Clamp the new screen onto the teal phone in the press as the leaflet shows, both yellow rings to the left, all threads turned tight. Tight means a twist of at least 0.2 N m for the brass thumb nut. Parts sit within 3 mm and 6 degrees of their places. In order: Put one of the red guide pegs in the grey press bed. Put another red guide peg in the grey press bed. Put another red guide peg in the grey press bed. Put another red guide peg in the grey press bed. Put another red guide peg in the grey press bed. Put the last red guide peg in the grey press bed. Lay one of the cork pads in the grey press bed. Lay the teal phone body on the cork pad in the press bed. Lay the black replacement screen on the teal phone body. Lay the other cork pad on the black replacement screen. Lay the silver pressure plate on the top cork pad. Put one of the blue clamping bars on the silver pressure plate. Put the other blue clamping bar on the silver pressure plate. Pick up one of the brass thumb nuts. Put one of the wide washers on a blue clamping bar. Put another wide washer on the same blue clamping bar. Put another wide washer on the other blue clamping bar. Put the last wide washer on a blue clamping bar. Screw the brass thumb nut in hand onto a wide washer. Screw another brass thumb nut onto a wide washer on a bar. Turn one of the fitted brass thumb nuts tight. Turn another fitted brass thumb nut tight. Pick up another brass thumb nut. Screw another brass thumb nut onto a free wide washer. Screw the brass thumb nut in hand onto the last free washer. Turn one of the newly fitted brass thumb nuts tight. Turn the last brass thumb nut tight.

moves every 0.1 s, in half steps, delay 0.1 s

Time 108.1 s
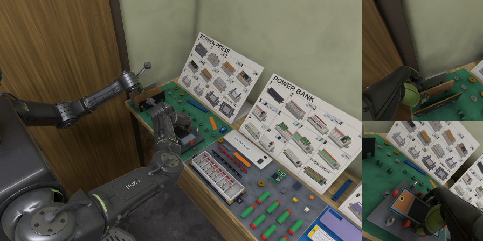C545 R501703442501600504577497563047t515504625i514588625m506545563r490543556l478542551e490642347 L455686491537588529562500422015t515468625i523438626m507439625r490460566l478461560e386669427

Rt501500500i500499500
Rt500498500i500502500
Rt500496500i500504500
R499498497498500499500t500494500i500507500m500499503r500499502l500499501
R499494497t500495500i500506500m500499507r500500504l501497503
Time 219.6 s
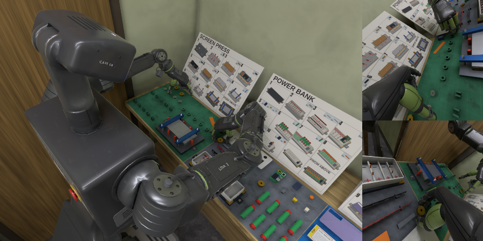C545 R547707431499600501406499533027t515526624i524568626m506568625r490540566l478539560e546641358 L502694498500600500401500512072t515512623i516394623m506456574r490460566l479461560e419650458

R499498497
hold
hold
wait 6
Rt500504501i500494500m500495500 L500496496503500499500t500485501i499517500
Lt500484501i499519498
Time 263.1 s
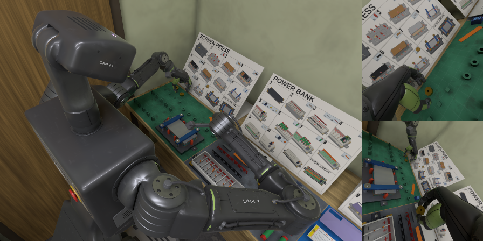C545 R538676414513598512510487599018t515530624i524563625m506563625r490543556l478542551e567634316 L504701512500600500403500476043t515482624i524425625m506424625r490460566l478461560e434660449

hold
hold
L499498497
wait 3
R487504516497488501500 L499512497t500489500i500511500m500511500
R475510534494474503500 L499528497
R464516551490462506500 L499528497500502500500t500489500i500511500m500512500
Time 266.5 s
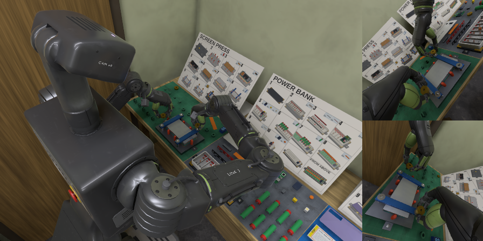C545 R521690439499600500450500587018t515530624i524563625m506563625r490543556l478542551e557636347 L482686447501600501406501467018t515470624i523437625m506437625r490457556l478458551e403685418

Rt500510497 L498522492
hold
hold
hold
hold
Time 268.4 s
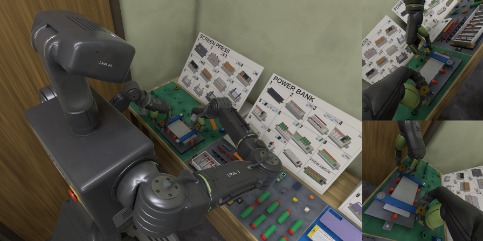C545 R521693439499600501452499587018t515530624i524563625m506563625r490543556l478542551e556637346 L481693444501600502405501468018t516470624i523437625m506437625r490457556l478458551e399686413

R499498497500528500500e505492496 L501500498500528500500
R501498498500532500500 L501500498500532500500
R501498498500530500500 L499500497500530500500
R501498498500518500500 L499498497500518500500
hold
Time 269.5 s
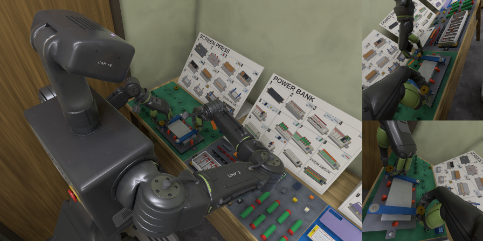C545 R521693439499600501476498597018t514530624i524563625m506563625r490543556l478542551e557637345 L481693444502600503400502494019t516471624i524437626m506437625r490457556l478458551e396682419

R504500497501502498500t500496500i500504500m500504500 L500500496t500504500i500496500m500496500
R515496501t500494500i500506499m500507500r500499502l500499501 L501498480497500501500t499506500i500493500m500492500r500501502l500501501e507508490
R527494505499500497500t501495500i499506499r500500504l501497503 L504494466497498501500r500503503l501502505
R518494517t501498500i500504500m500503500r500499504l500499504 L516494474t499502500m500496500r500502506l500501503
R495496522i500501500r500497504l500499503 L524496497r500501504l501501505
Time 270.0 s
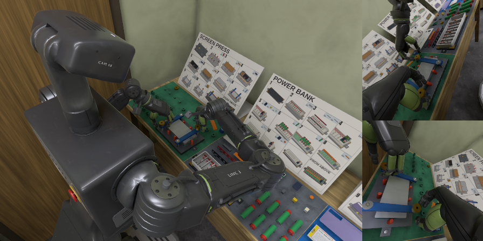C545 R525693440500600501477499597032t514523624i524570625m506570625r490542559l478540553e557636345 L482693440501600501400501493032t516477624i524430626m506429625r490459558l478460554e397683418

R460496506r500498504l501499506 L515498535m500501500l501501504
R438496485r500499505 L497498562r500500502
R451498460e508502484 L467496553500500500500t495498500r500500502l500501502
R485498451t506505500e521498466 L450498521t492492499r500500502l500500502
R544498473t502502500r500500501e522494462 L466500462t498497500r500500502
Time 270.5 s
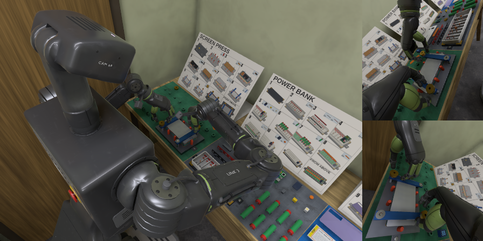C545 R516692438500600501476499597033t514523624i524570625m506570625r490540565l479539559e556637347 L481693449500600500400500493033t516478625i524430626m506430625r490460563l479461559e399682422

R575500504e511492483 L498498419r500500502
R557500530500502500500t499500500e495492513 L530498435i501507499r500500502
R505498541e478498541 L545498483
R453496525e478502538 L532498537i500501500
R432498496e490504515 L502500564
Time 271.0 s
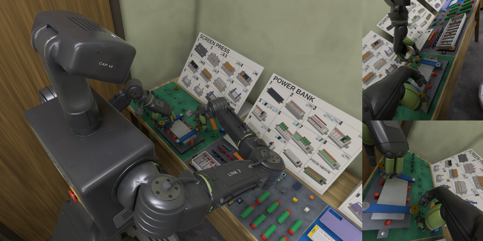C545 R524692442499600501477499597032t515524624i524570625m506570625r490540566l479539559e557636347 L485693440500600501400500494032t515477625i524430625m506430626r490460566l479461560e399684418

R450500462 L469498554
R484498449t506505499 L452496522t493493499
R545498472t502502500 L467498460
R577498505 L498498418t500499500e491516457
R558500531t499499500 L530500435t501500500e527518476
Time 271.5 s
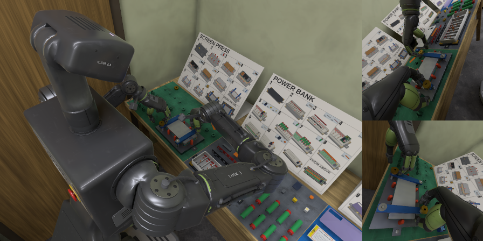C545 R521692437499600501476499597034t516524624i524571625m507574626r490540566l479539559e559636343 L478693444501600501400501493036t514476625i524423626m506428626r490460566l479461560e394682420

R505500541 L545498483i500504499e546508507
R452498527i499498500 L531498539
R434496497 L502498564
R450498462 L469498554i500499500
R484498449t505506500 L453496520t492493499
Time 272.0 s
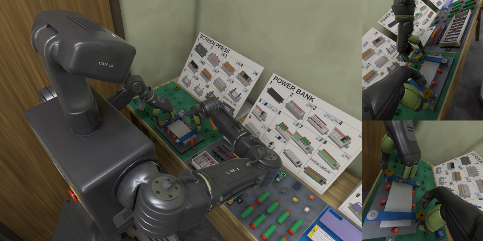C545 R516692440499600501476499597035t513520624i524570625m506570625r490540566l479539559e556636348 L484693448500600500400500493036t518481625i524430625m506430626r490460566l479461560e401683421

R545500470t502502500 L467498460t498497499
R580498504e514482487 L496498418t500499500
R557498533 L529500436t501501500i501507500
R507498542 L547500484
R453498525 L532498537i500501500e541498526
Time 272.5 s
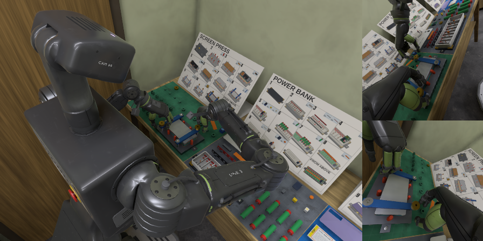C545 R525693440499600501477499597032t515523624i524571625m506570625r490540566l479539559e559634344 L482693439501600501400501493032t515476624i524430626m506429626r490460566l479461560e396684417

R435498495 L503498563e515490526
R449498464t502501500 L470496552e481488515
R485498451t504505500 L451496519t493492499
R545500470t501502500 L465500459t498497500
R578498503 L498498419
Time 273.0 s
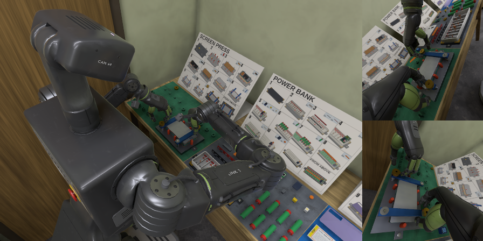C545 R517693436500600501476499597032t515523624i523570625m506572625r490540566l479539559e558636345 L478693449501600501400501493033t515477624i524428626m506430626r490460566l479461560e396682421

R557498533 L529500436
R504498543t499500500 L547500484i500504499
R453498525 L532498537
R435498495e491498518 L502498564
R450498462t503501500e508498489 L469496554t496498499
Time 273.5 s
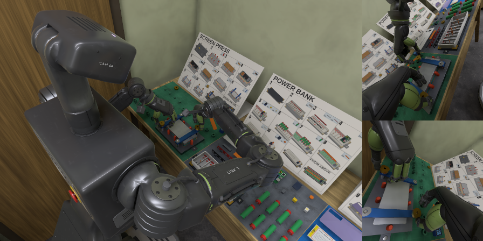C545 R520693442500600501477499597035t510520624i523570625m506570625r490540566l479539559e556635348 L485694444500600500400500494036t521481625i524430625m506430626r490460566l479461560e400683420

R485498451 L453496520t493493499
R545500472 L467498460t498498499e468506467
R578498503 L496498418t500499500e492516455
R558498531 L528500434t501500500
R505498541 L545500483i500504500
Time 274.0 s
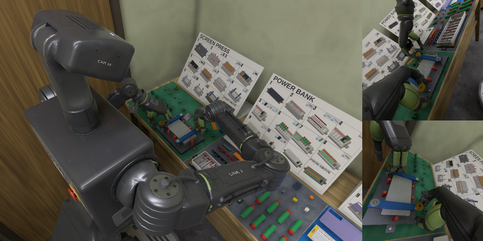C545 R525693438500600501477499597034t515523624i524574626m506571625r490540566l479539559e559634343 L479694440501600501400501493035t514476624i524429625m506425627r490460566l479461560e395683417

R452496527 L532496537
R432498496 L504498565
R450498462 L469498554i500499500
R486498450t504505500 L453496520t493493499
R545500472 L467498460
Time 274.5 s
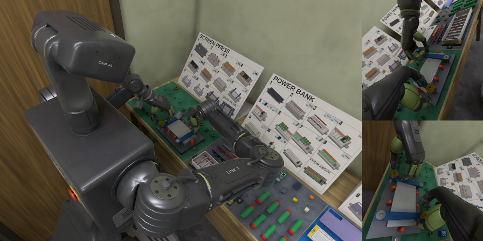C545 R516693438500600501476499597033t515522624i523570625m506570625r490540566l479539559e557635347 L480694449500600500400500493033t516478625i524430625m506430626r490460566l479461560e399682422

R579498506 L498498419t500499500e491516457
R558500531 L529500436i500507499
R505498541t500499500 L546500481
R453496525e479496539 L532498537i500501500
R434498497 L502498564
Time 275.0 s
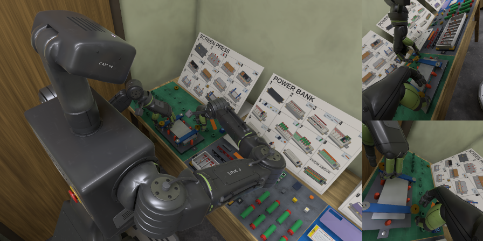C545 R523693442499600501477499597032t515524625i523570625m506570625r490540566l479539559e557634347 L485694440500600501400500494032t515476624i523430625m506430626r490460566l479461560e399684417

R449498464 L469496554
R484498449t504505499 L452496522t491493499
R545498470t501502500 L467498460t497497500
R579498506 L497498417t500499500
R557498533 L530500435t501501500e525516475
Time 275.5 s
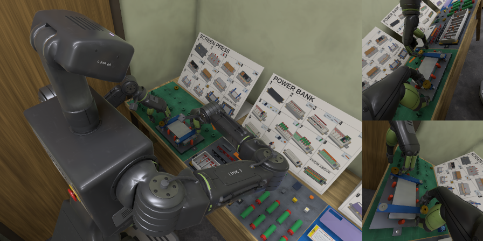C545 R521693436499600501476499597034t515523624i524571625m507575626r490540566l479539559e559634344 L478693444501600501400501493036t514476625i524423626m506428626r490460566l479461560e394682419

R505500541 L547500484i500504499e548510503
R453498525 L531498539i500501500e537498529
R433498494 L502498564
R449498464 L469496554
R485498451e521496466 L451496519t493492499
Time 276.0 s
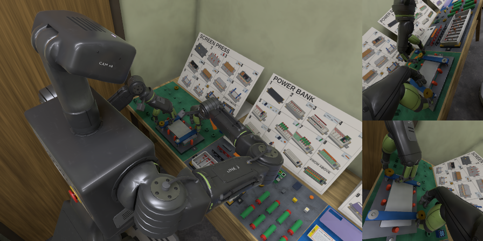C545 R516693440499600501476499597034t513521625i523570625m506570625r490540566l479539559e556634349 L484693448500600501400500493037t518481625i524430625m506430626r490460566l479461560e401683421

R545498472 L465498459t498497500
R580496504 L498498418t500499500
R558500531 L530500435
R511500542 L546500477i500505499
R487496534 L534498504i500501500
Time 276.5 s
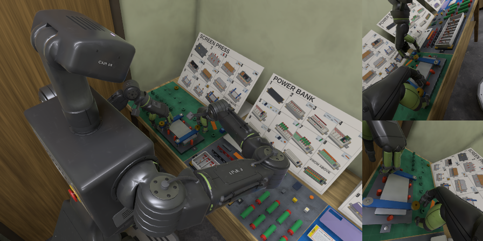C545 R526693440499600501476499597032t515523625i524571625m506570625r490540566l479539559e559632345 L482694439501600501400501493032t515476625i524429626m506429626r490460566l479461560e396684416

L512498504
hold
hold
hold
hold
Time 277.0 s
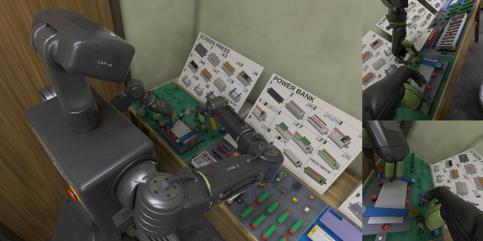C545 R524693443500600501477499597032t515523625i523570625m506570625r490540566l479539559e556633349 L485694440501600501400501494032t515477625i524430626m506430626r490460566l479461560e400684418

hold
R501498498
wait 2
R465498488 L497498532e507496513
R437498478 L491498563
R448498461 L468498556
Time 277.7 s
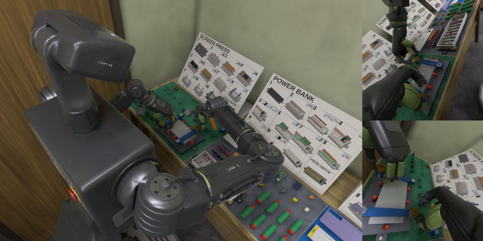C545 R522693443500600501477499597033t513522625i523570625m506570625r490540566l479539559e556633349 L485694442500600500400500494033t519478625i524430626m506430626r490460566l479461560e401684419

R485500451 L452496522t493493499
R545500472e522490467 L466498462
R577498505e512484486 L498498419t500499500
R554498531e492490519 L530500435
R505498541e477498542 L546500481t501501500i500505499
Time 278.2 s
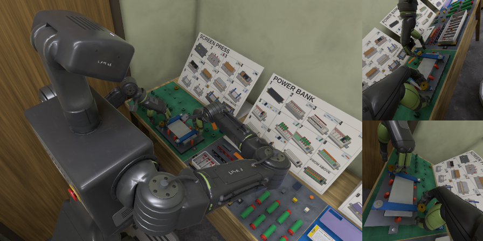C545 R523693437499600501476499597035t515523625i525574626m506572626r490540566l479539559e560632343 L478694442501600501400501493036t514476624i524426626m505425627r490460566l479461560e395683417

R453498525 L532498537i500501500
R432498496 L501498566
R451498465 L469496554i500499500
R485498451 L453496520t493493499
R545498470 L467498460e468504467
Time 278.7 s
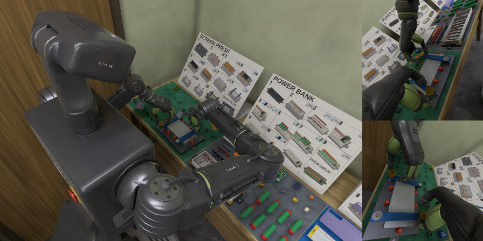C545 R516693439500600501476499597033t514522625i523570625m506570625r490540566l479539559e557633348 L482694449500600500400500494034t516479625i524430626m506430626r490460566l479461560e399682422

R580498504 L496498418t500499500e490516454
R557498533 L529500436i501507499
R503498540 L547500484
R452496527 L532498537i500501500
R434498497e490502515 L502498564
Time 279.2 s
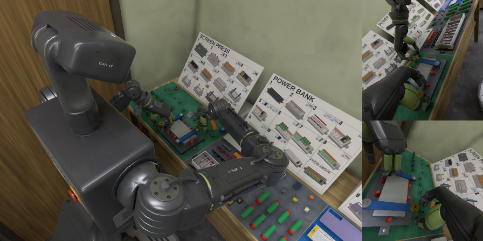C545 R525693441499600501476499597032t515523625i524570625m506570625r490540566l479539559e558632347 L484694439500600501400500493032t515477624i524430625m506429626r490460566l479461560e399684417

R450498462e508496489 L469496554
R486498450 L452496522t493493499
R545500470 L467500460
R577498505 L498498418t500499500
R557500533 L530500435e525516475
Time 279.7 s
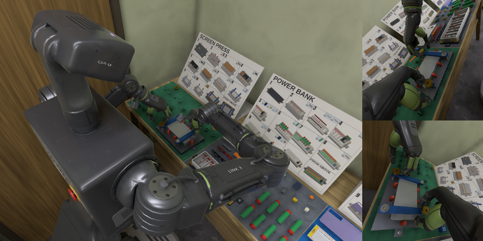C545 R518693436499600501476499597034t515523625i523570625m507575626r490540566l479539559e560631344 L478694447501600501400501493035t514476624i523424626m506430626r490460566l479461560e395682419

R505498541 L546500481i500505499
R454496523i500499500 L532496537i500501500
R435498495 L502498564
R449498464 L468498556
R483500450 L449498527t490497500
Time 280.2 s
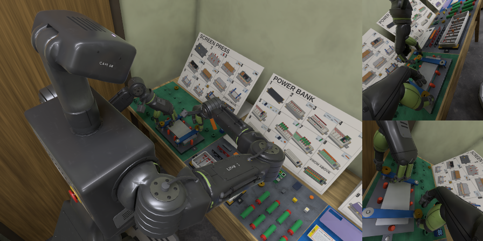C545 R519693441500600501477499597036t511519625i524570625m506570625r490540566l479539559e557631349 L485694445500600499400500494035t528480625i524430625m506430626r490460566l479461560e401683420

R544500473e522490467 L465500463t493497499
R577498505500498500500e513484484 L498496419t498499500
R561498521500484500500 L530498430i501506499
R516496522500464500500 L547498475i500506499
R479496514500444500500 L532498529i500501500
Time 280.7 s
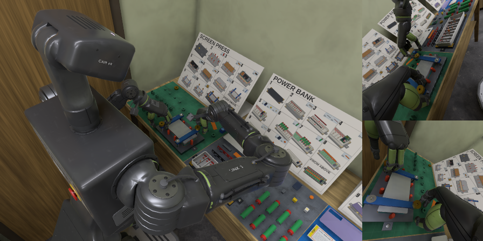C545 R526694438499600501471499596033t515523625i524572626m506571625r490540566l479539559e560630345 L481694440501600501400501493033t515476625i524429626m506428626r490460566l479461560e396684416

R467498498501432498500 L508498558e519492528
R472498492503442499500 L487498554501490498500
R487498495502470501500 L473496533503472499500t491495499
L476498499500448500500t494494499
L493498467502420501500t499499500e522534416
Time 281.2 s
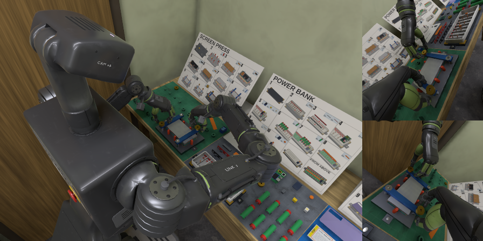C545 R521694439499600501431498573032t515523625i524570625m506570625r490540566l479539559e555634350 L482694449500600500401500484033t516478625i524430626m506430626r490460566l479461560e400684419

L505496462503424499500
L505494478501460498500t501501500
hold
hold
hold
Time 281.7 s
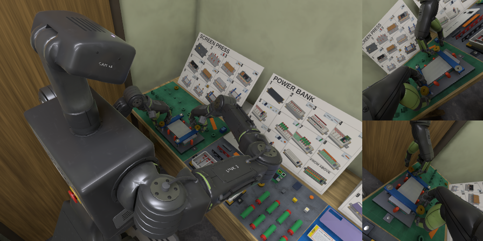C545 R521693439499600502431498573032t515523625i524570625m506570625r490540566l479539559e555634350 L482694444501600501419501441032t515477625i524430626m506430626r490460566l479461560e404689405

hold
hold
hold
hold
hold
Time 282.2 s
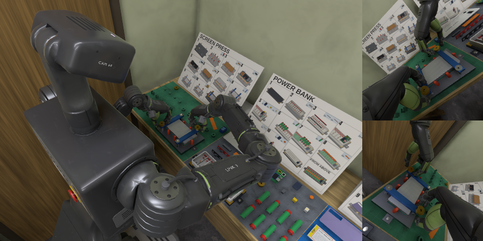C545 R521693439499600501431498573032t515523625i524570625m506570625r490540566l479539559e555634350 L481694444501600501419501442032t515477625i524430626m506430626r490460566l479461560e404689405

hold
L499500497
hold
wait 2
R499500497t500506500i500490500m500490500 L499500497502500501500t500494500i500506500m500506500
R499500497497500501500 L499502497
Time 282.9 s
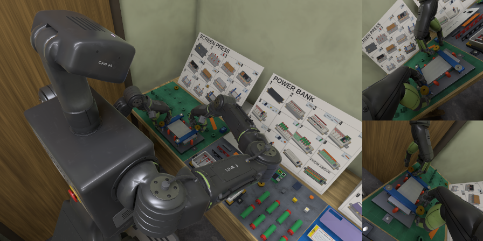C545 R521693439499600501431498573032t515523625i524570625m506570625r490540566l479539559e555634350 L481694444501600501419501442032t515477625i524430626m506430626r490460566l479461560e404689405

R499500497498500499500t500506500i500494500m500495500 Lt500494500i500506500m500506500
R502498496501500498500t500505500i500499500m500501500 Lt500495500i500506500m500505500
Rt500507498i499495498m500496498 Lt501494499i499504499m500503499
Rt501519493i498488496m500488495r500500498l500501498 Lt502480494i498509497m500509496r500500498l500500498
R499500497t502526489i497482494m499483493r500500497l500500497 Lt503469487i498514494m499515492r500500497l501500497
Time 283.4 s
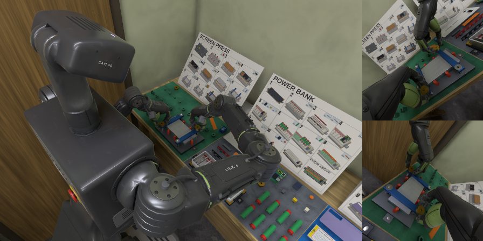C545 R521694439499600501431499573018t515530624i524564626m506565626r490540566l479539559e555634350 L481695444501600501419501442019t515471625i524437626m506436626r490460566l479461560e404689405

R499498497500504500500t503527489i497482494m499483493 L499498497500502500500t503473489i498512495m499513494
R499498497500520500500t503530487i497482493m499483492r500500497l501500498 L498498499500518500500t501481493i499508497m500509496r500500497l501499497
R501498498500536500500t503529488r500500497l501501498 L498498499500538500500r500500497
R501498498500544500500t503527489i497484494m500486494l501501498 L498498499500546500500t500479492i499510497m500511495l500500498
R501498498500546500500t504525490i496486495m500487494r500500497l500500498 L499498497500546500500t499475490i498513496m499512495r500500497l500500498
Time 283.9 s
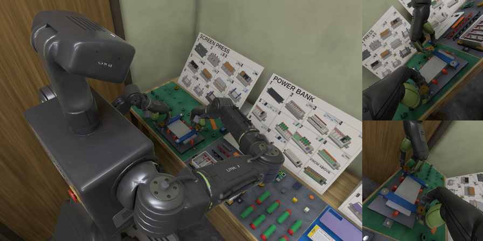C545 R521694439499600501446499584015t513532624i525561625m505562625r490540561l479540555e557632349 L481695444500600501409501458017t518469624i524437625m506437625r490460561l479460555e401688408

R501498498500546500500t505522492i496487496m500488495l500500498 L499498497500546500500t498472488i498515495m499514494l500500498
R502498496500546500500t505520493i497489496m500489496r500501497l500500498e504484500 L501498498500546500500t497470486i497517493m500514493r500499497l500499498
R502498496500546500500t505519494m500490496l500501498 L501496498500546500500l500499498
R502498496500548500500t505517494i498490496m500491496 L499496497500546500500t494471487m500513494l500499498e501484537
R501498498500548500500t505516495r499501499l500501499 L499496497500548500500t493470487r499499499
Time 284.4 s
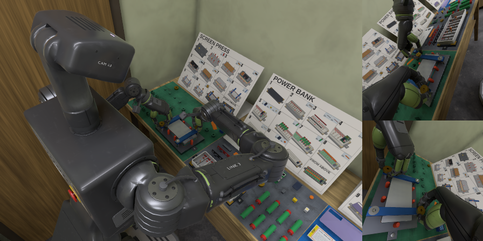C545 R520694439499600501485499599016t513531624i525561625m505562625r490541558l479540552e558629347 L481695444501600501400501500015t522468623i523436625m506439624r490459557l478459552e396683419

R501498498501548498500t505515495r499501499l500501499 L500496496500548500500
R501498498501548498500t506518494i497489496m500490496 L500496496500546500500t491472487i499518494r500499499
R502498496500548500500t506521493i496488496m500489496r500501499 L499496497500546500500
R502496496500546500500t507524491i496487495m500488495 L499496497499548502500t489473488i499517495m500512495r500499499
R502498496500546500500t508525491i496486495r500501499 L499496497499548502500
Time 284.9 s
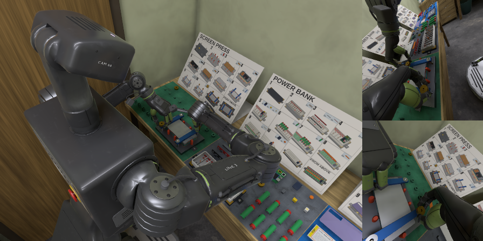C545 R520694439499600501529499596016t513531624i525561625m506562625r490542556l478542551e556634349 L481695444501600501409500542014t522467623i525438625m505439624r490458556l478459551e398678429

R504498497500548500500t509524491i497486495m500487494 L501496498500548500500t488475489i497513495m501511494
R504498497500548500500e476508528 L500498496500546500500t493478491m501510495e528488524
R502498496500548500500 L499498493500548500500t493481492i497514495m501509496
R497498496500546500500t511523492i497487496m499491496 L499496493500548500500m501508496e521472538
R497498496500546500500t512522493i497488496 L498496492499548502500m501507497e517464545
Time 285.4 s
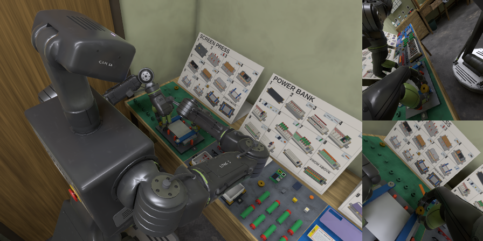C545 R521694439499600501567499574015t510531624i524561625m506561625r490543556l478542551e550638355 L482695445502600501435500576013t510466623i525436625m505442624r490458556l478459551e404674437

R496496498500544500500t513520493m500493497 L495496493499544502500t503481494i496517495m500506498e514464542
R496496498500528500500t513519494i497489496m500497499 L492496494499528502500t512484496i497514496m500506498e508476527
Rt514518494m500499499 L489496494t512487497
Rt514517495i498489496m500499500 Lt511489497m500504498
R493496501500500500500t513516495m500501500 Lt510494499i498511497m500501499
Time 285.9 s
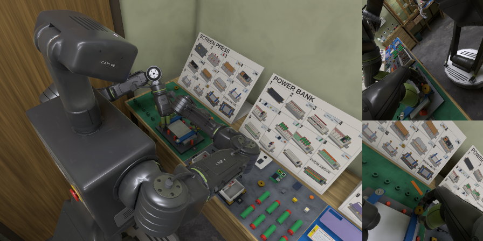C545 R522694438500600501583500555014t511531624i523562626m506557623r490543556l478542551e545640360 L483695445502600501456500590004t505460621i525437626m506446623r490458556l478459551e407667445

Rm500498499 Lt509497500i498509498m500499500
Lt509499501i498507498m501497501
Lt508500501i499506498m501497501
Rt513518494i497487495m500498499 L489500494501502503500t508501501m501497501r500500502l500500501
Lt508502501i499505499m500497501r500501503l501501502
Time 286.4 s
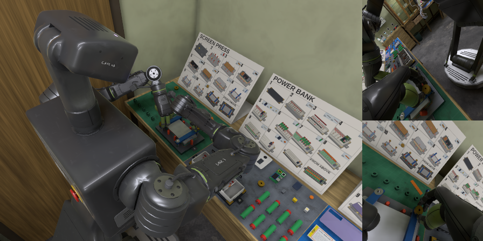C545 R522694438500600501584500554013t512531624i524562626m506556622r490543556l478542551e545640360 L483694445502600501456500590007t506462622i524436626m506444624r490458556l478459551e407667445

Rt510513497i498490497 Lt506502501i499504499r500501502l500501501
Rt503504499i500497499m500499500 L488500496500500500500t502499500i500501500m500501500r500500499
R493498505501498503500t500499500i501501500m500501500 Lt500498500i500498500m500502499l500499499
Rt500497500i500503500m500504500 Lt501500500i500496500m500500499l500499499
R492494502500498500500t501495500i500505500m500506500 L494498499501498503500t502503500i500494500m500498499r500499499
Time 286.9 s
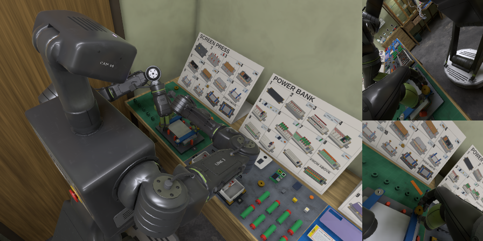C545 R522694438499600501584500554015t510529624i524563626m506556622r490543556l478542551e545640361 L482694444502600501457500591012t504465622i524436626m506441625r490458557l478459552e406667445

R494472499t504487500i500513500m500518502r500500503l500500503 L494476503501494503500t507517501i500487499m500484499r500501502l501502502e495480518
R505452491t505486500i500511500m500520502r500499504l500499503 L496456512501486503500t511519501i500491499m500482499r500503504l500501503e492468528
R530456464t503493501i500507500m501515502r500498507l501498506 L505462534500466500500t509514501m500484499r500502506l500501503
R555472439499502502500t501499501m501504501r500499504l500499504e552486444 L514484555500446500500t504504501m500496501l500500502
R571484427m500498501r500501504l500500503e559486427 L517498566500434500500m500502501
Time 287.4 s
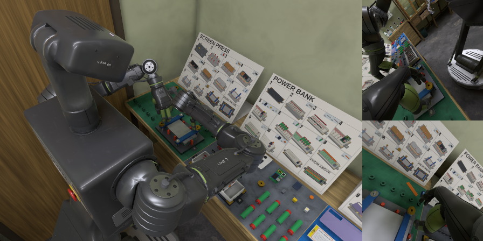C545 R525686434500600501584500555046t515516624i524576626m506578625r490541561l479540556e548637358 L482688450501600501442500581046t514483624i524424625m506421624r490460562l478460555e404662449

R574490424500502500500t500502500r500500502l500500502e556486421 L515504569500432500500r500500502l500500502
R573492423500502500500m500499500r500500502 L513506570502432501500t500499500r500500502
R570492424500504500500 L510506571502432501500r500500502
R570492424r500499501l500500501 L513506570501434498500r500500502l501500502
R571494422500502500500r500499501e531482408 L514506571501432498500
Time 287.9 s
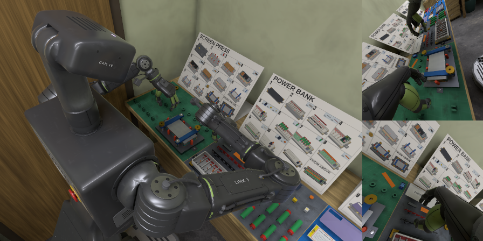C545 R545684414500600501585499552043t515518625i524576626m506576625r490541565l478540558e563634335 L486689470500600500405500530043t514482624i524424625m506424625r490460565l478460557e400662448

R573494423500504500500l501499501 L514506571502432501500
R573492423r500500501 L513506570502434501500l500500501
R573492423500502500500 L514506571502432501500l500501501
R572492425500504500500 L514506571503432499500
R572492425e499474413 L515504569503432499500
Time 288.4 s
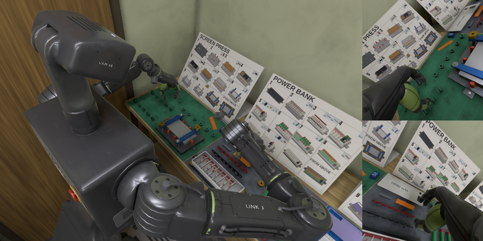C545 R566682393500600502587499550043t515518625i524576626m506576625r490540566l479539560e569629309 L490691490500600500405500468043t515482624i524424625m506424625r490460566l479461559e403664447

R568496427 L513506570502432501500
R557508440500502500500 L514506571502432501500
R543524453 L514506571502432501500
R523538474500502500500 L514506571502432501500
R505548491 L513508570502434501500
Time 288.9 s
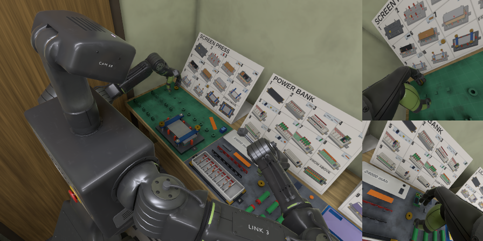C545 R581686377500600502588499548043t515518625i524576626m506576625r490540566l479539560e567625288 L494693510501600500443500418043t515482624i524424625m506424625r490460566l479461559e417665447

R497550501 L514510568502436501500
R497550501 L511516560502442501500
R498546499 L508526536502462501500
R497538496e500512513 L503532515504482502500
R496520498 L499522502
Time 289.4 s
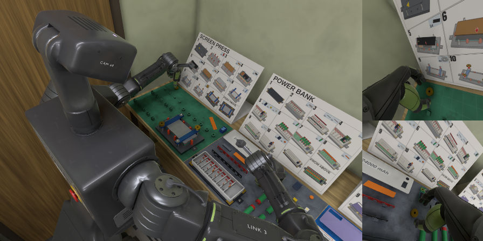C545 R582700377500600501588500548043t515518625i524576626m506576625r490540566l479539560e566631289 L497699525501600500488500401043t515482624i524424625m506424625r490460566l479461559e436660449

hold
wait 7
L498498499
hold
R497498501
hold
